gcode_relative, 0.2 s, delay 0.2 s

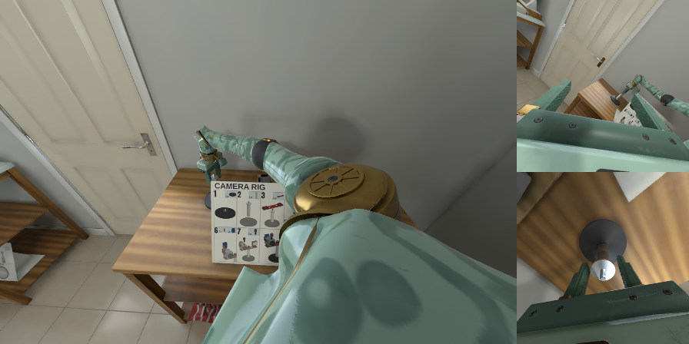R 521 -516 135, 0 0 -100, -1 100 0, 50. L 370 249 344, 68 -73 -7, -64 -64 43, 110. Base. Head -63 38. Camera 71 -77 647, 36 -70 -62, -89 -46 0

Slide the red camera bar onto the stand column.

T1 G91 G1 X-5.9 Y-2.1 Z25.5 A0.0 B-0.2 C2.1 S50.0
